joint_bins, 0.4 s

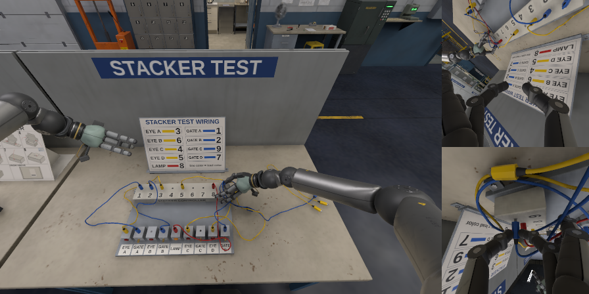R joints 56 38 -93 82 -17 9 -39, 587 -23 83, 27 76 -60, -95 32 -3, 7, tips 0 -12 144, 23 79 145, 0 12 146, -23 79 145. L joints 79 63 -78 68 -69 40 -22, 615 365 314, 22 -73 -65, 61 62 -49, 23, tips 0 21 145, 23 -102 129, 0 -19 147, -23 -99 133. Torso joints 921. Base. Head 0 45. Camera 136 2 790, 70 0 -71, 0 -100 0

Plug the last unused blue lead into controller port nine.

130 124 121 123 134 130 129 0 128 128 128 128 128 128 128 127 127 128 128 128 129 127 127 126 127 128 127 46 128 128 128 128 128 128 128 128 128 128 128 128 127 128 128 128 128 128
